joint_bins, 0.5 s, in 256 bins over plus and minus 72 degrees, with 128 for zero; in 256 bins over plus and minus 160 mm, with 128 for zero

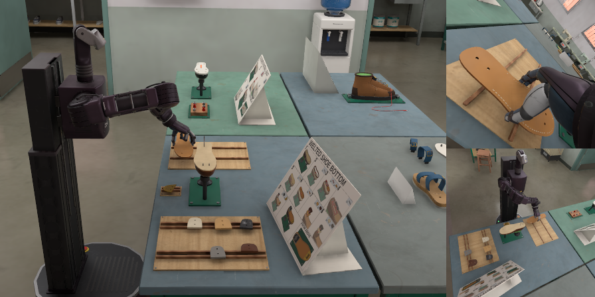R joints 103 -2 -117 112 54 -75 120, 422 117 54, 2 1 -100, 100 9 2, 66, tips 13 1 105, 20 79 105, 5 82 105, -8 35 48, -18 35 43. Torso joints 598. Base. Camera 518 -1949 970, 4 91 -41, 100 -3 2

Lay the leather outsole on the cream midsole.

160 145 130 152 129 134 140 162 128 128 128 128 128 128 128 128 128 127 129 127 128 128 128 127 128 128 128
